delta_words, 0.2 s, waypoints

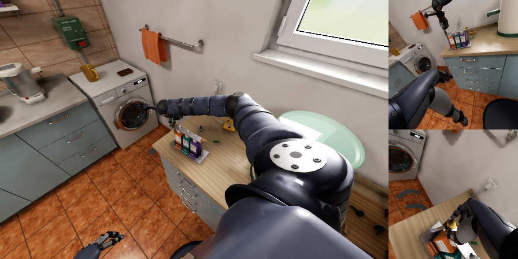R -119 603 613, 0 100 0, 22 0 98, 16, tips 14 25 124, 16 66 126, 7 45 69, -10 42 62, -22 41 56. L -262 632 20, 33 94 7, -7 10 -99, 96, tips 15 12 123, 21 -106 124, 4 -106 125, -13 -107 122, -28 -104 102. Base. Head -44 47. Camera 777, 0 73 68, 100 0 0

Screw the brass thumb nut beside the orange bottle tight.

R right 0 close 2t489502500i511498500m500500500r500500500l501500499 L right 0 B500500500
